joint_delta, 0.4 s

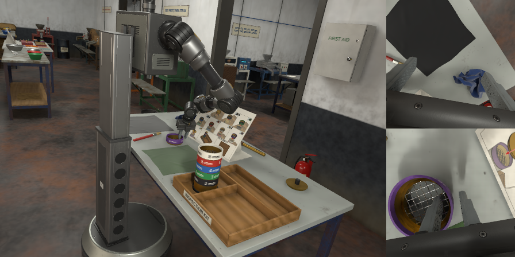R joints 42 25 -99 105 -41 -45 69, 302 -56 36, 8 33 -94, 96 -26 -1, 29. L joints 111 65 -122 144 -75 -5 105, 320 380 323, 0 -1 -100, 87 50 -1, 110. Torso joints 934. Base. Camera -649 -1288 654, 60 72 -34, 79 -60 12

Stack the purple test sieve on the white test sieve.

R500498491492516503491500 L500500500500500500501500 B500500500
